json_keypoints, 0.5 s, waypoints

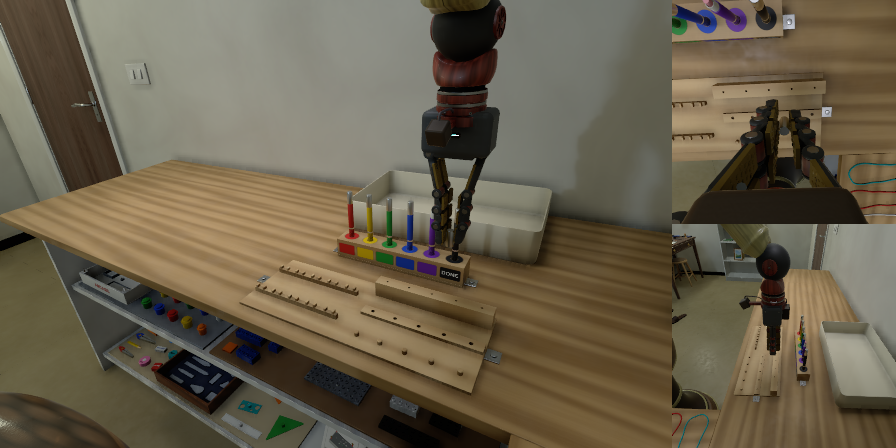R 637 -200 166, 0 0 -100, -19 -98 0, 11. Base. Camera 100 -235 436, 83 35 -44, 36 -93 -7
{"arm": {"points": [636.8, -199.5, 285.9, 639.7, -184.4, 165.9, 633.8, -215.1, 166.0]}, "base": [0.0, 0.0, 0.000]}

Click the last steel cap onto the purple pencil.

{"arm": {"points": [749.9, -164.1, 313.0, 752.6, -153.9, 193.0, 748.7, -174.0, 193.0]}, "base": [0.1, 0.0, 0.000]}
